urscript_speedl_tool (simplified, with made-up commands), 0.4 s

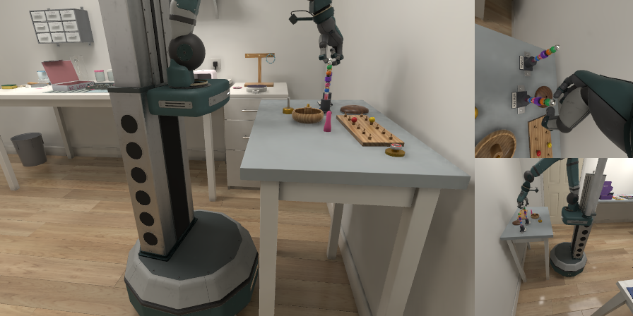R 301 77 937, -5 93 -37, 82 25 52, 13, tips 17 27 107, 17 67 108, 6 44 74. Base. Camera 1033, -1 39 92, 100 3 0

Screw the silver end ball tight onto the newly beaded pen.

speedl(in_tool([0.001, 0.001, -0.001, 0.00, -0.04, -0.05]), a=5)
rq_move(233)
set_thumb([0.000, 0.009, 0.000])
set_index([0.000, -0.011, 0.000])
set_middle([0.000, 0.000, 0.000])
set_base([0.000, 0.000, 0.000])
